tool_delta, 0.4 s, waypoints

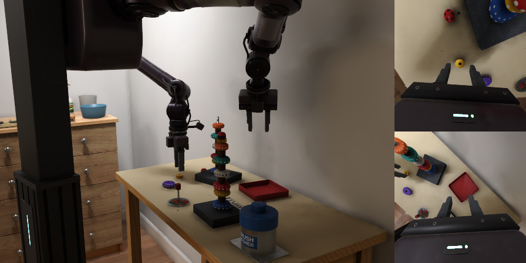R 187 221 1160, 8 93 37, 98 0 -22, 40. L -74 405 1374, 0 100 0, 30 0 -95, 46. Base. Camera 1214, 0 20 98, 100 2 0

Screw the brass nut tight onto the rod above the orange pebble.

R500500500500500500500 L499499536500500500500 B500500500
